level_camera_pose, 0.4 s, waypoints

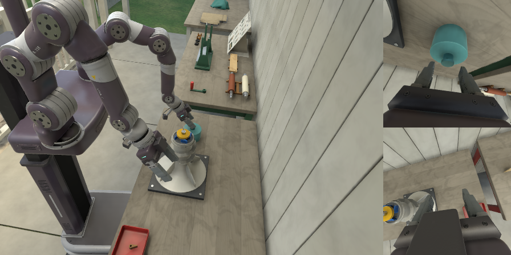R -21 630 496, 60 79 -13, -21 0 -98, 73. L 67 876 1011, 58 81 9, -14 0 99, 60. Base. Camera 988, 5 67 74, 100 -8 0
R495657374560579487479500402073 L517719503558581509486500599060 B500500500

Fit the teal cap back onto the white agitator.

R495658374560579487479500402073 L520726503
